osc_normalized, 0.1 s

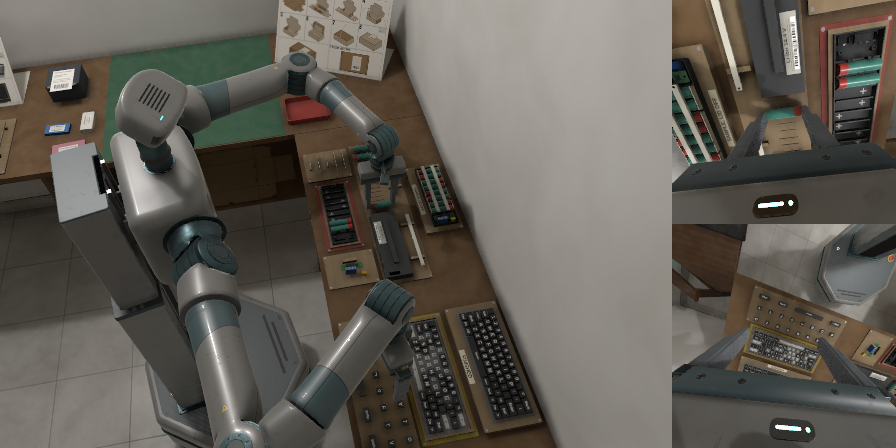R 356 -531 1050, 0 0 -100, 0 100 0, 128. L 609 30 829, 0 0 -100, -98 20 0, 64. Base. Camera 120 -959 2191, 20 57 -80, 93 -37 -4

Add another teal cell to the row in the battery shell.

[0.000, 0.000, 0.000, 0.000, 0.000, 0.000, -1.00, -0.003, 0.000, 0.040, 0.000, 0.000, 0.000, 0.19, 0.000, 0.000, 0.000]
